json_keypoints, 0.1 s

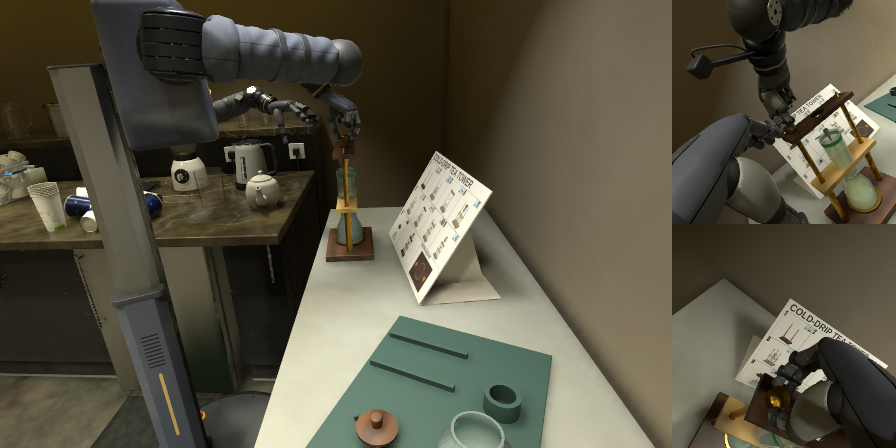R 510 114 1181, 0 1 -100, 87 -49 -1, 18, tips 15 29 124, 24 63 125, 6 62 125, -10 43 56, -22 42 51. L 405 256 1191, 20 -52 -83, -53 65 -54, 96, tips 15 12 123, 21 -106 124, 4 -106 125, -13 -107 122, -28 -104 102. Camera 28 -992 1383, 34 86 -37, 92 -39 -7
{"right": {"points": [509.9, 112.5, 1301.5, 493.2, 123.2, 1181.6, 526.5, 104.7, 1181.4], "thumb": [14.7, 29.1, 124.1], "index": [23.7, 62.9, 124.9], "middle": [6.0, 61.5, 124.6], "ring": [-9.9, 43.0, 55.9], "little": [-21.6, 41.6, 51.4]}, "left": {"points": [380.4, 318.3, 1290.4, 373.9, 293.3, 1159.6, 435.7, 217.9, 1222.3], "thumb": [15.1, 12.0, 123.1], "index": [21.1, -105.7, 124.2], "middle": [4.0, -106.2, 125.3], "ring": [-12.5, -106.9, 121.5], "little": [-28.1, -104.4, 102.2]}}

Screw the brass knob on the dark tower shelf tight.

{"right": {"points": [510.7, 115.4, 1301.4, 501.0, 123.2, 1181.4, 519.7, 107.5, 1181.4], "thumb": [15.7, 31.1, 124.0], "index": [23.7, 61.9, 124.9], "middle": [6.0, 60.5, 124.7], "ring": [-10.0, 43.3, 55.7], "little": [-21.2, 41.6, 51.4]}, "left": {"points": [380.9, 319.4, 1289.8, 374.2, 294.2, 1159.1, 436.2, 218.9, 1221.9]}}
